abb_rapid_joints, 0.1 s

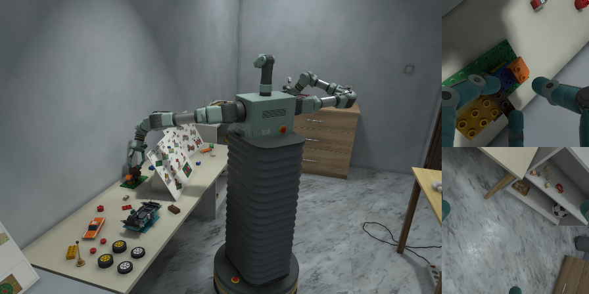R joints 88 101 -62 134 -99 86 -128, 346 -381 393, 51 30 -81, 70 -69 19, 142, tips 0 -82 147, 71 41 147, -71 41 147. L joints 73 61 -96 61 -148 114 101, 401 647 112, -39 40 -83, -58 59 56, 40, tips 0 29 146, 24 -13 146, -25 -13 146. Torso joints 427. Base. Camera -1334 940 901, 83 -42 -37, -44 -90 2
T_ROB_R: MoveAbsJ [88.3,101.4,-62.0,134.0,-99.3,85.8,-127.6], vmax, fine, tool0;
T_ROB_R: g_MoveTo 142.1;
T_ROB_R: Set_thumb [0.0,-81.8,146.7];
T_ROB_R: Set_index [70.7,40.8,146.7];
T_ROB_R: Set_middle [-70.7,40.8,146.7];
T_ROB_L: MoveAbsJ [73.4,61.2,-96.1,60.9,-148.0,113.7,100.7], vmax, fine, tool0;
T_ROB_L: g_MoveTo 40.3;
T_ROB_L: Set_thumb [0.0,28.9,146.2];
T_ROB_L: Set_index [24.4,-13.0,146.2];
T_ROB_L: Set_middle [-24.5,-13.2,146.1];
Set_torso [427.5];
Set_base [0.0,0.0,0.0];

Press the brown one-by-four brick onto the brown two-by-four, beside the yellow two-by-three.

T_ROB_R: MoveAbsJ [88.3,101.3,-61.9,134.0,-99.4,85.8,-127.5], vmax, fine, tool0;
T_ROB_L: MoveAbsJ [72.4,60.4,-95.7,59.8,-147.6,112.8,101.0], vmax, fine, tool0;
T_ROB_L: g_MoveTo 43.2;
T_ROB_L: Set_thumb [0.0,29.1,146.2];
T_ROB_L: Set_index [25.0,-15.5,146.4];
T_ROB_L: Set_middle [-25.6,-15.2,146.3];
Set_base [0.1,-0.2,0.0];
